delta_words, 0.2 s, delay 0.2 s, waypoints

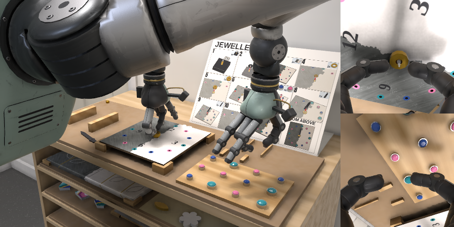R 200 373 723, -1 100 1, -88 -1 -48, 31, tips 0 -25 129, 23 102 129, 0 24 131, -23 102 129. L -46 414 914, 0 100 -1, -36 -1 -93, 22, tips 0 22 128, 23 -103 129, 0 -17 130, -23 -99 133. Base. Camera 465, 0 36 93, 100 1 0

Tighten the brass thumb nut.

R near 1 tipaway 0 close 1t500500501i500500500m500500500r500500500 L left 1 up 17 near 1 tipaway 0 open 11t500505500i500500500m500493500r500496497 B500501500
